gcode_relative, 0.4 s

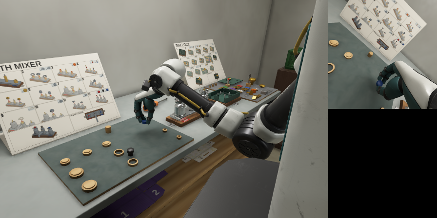R 533 -384 67, 0 0 -100, 100 -10 0, 12, tips 15 32 124, 24 60 125, 6 58 126, -10 40 60, -21 40 55. Base. Camera 79 219 434, 48 -78 -39, -85 -53 2

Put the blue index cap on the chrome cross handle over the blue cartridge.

G91 G1 X-17.5 Y-71.2 Z38.8 A-0.4 B-0.2 C-15.7 S0.4
M100 (ring) 0.1 0.8 -1.2
M100 (little) -0.3 1.0 -1.8
